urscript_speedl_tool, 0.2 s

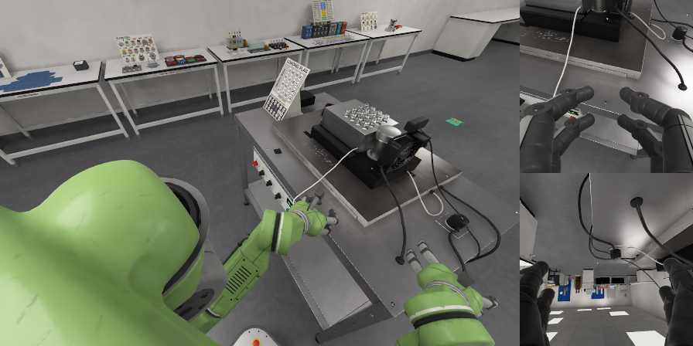R 439 504 155, 69 57 44, -53 0 85, 126, tips 18 -74 147, 18 74 147, -18 74 147, -18 -74 147. L 183 511 331, 60 58 55, 67 0 -74, 28, tips 18 22 147, 18 -22 147, -18 -22 146, -18 22 146. Base. Head 42 46. Camera 1681, 0 72 69, 100 0 0

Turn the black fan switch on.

speedl(in_tool([0.000, -0.004, 0.000, 0.00, 0.00, 0.00]), a=5) # right
rq_move(0) # right
set_thumb([0.000, 0.000, 0.000]) # right
set_index([0.000, 0.000, 0.000]) # right
set_middle([0.000, 0.000, 0.000]) # right
set_ring([0.000, 0.000, 0.000]) # right
speedl(in_tool([0.000, 0.004, -0.001, 0.00, 0.00, 0.00]), a=5) # left
rq_move(198) # left
set_thumb([0.000, 0.000, 0.000]) # left
set_index([0.000, 0.000, 0.000]) # left
set_middle([0.000, 0.000, 0.000]) # left
set_ring([0.000, 0.000, 0.000]) # left
set_base([0.012, 0.212, -0.12])
set_head([0.00, 0.00])
